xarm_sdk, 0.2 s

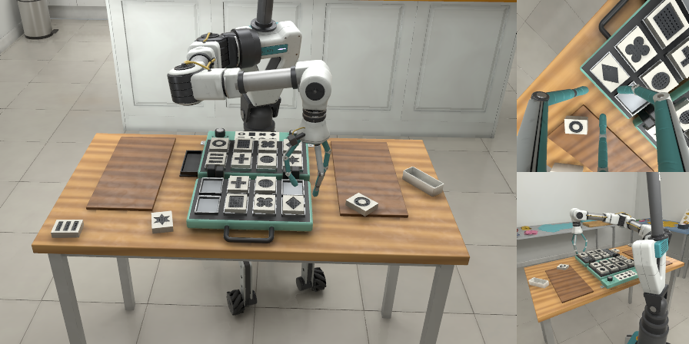R 685 -120 106, 0 0 -100, -100 10 0, 66, tips 0 -39 199, 34 20 199, -34 20 199. Base. Camera 1865 -728 976, -79 31 -53, 36 93 0
arm.set_servo_cartesian([685.2, -120.4, 106.3, -179.9, -0.1, -95.6])
arm.set_gripper_position(320)
arm.move_thumb(0.0, -39.2, 199.4)
arm.move_index(34.0, 19.7, 199.4)
arm.move_middle(-34.1, 19.7, 199.3)
base.move(0.0, 0.0, 0.0)

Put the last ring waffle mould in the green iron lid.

arm.set_servo_cartesian([699.6, -58.5, 105.4, -179.8, 0.1, -86.1])
arm.set_gripper_position(376)
arm.move_thumb(0.0, -45.4, 199.4)
arm.move_index(38.6, 22.2, 199.5)
arm.move_middle(-38.6, 22.2, 199.3)
base.move(0.1, -0.1, 0.0)
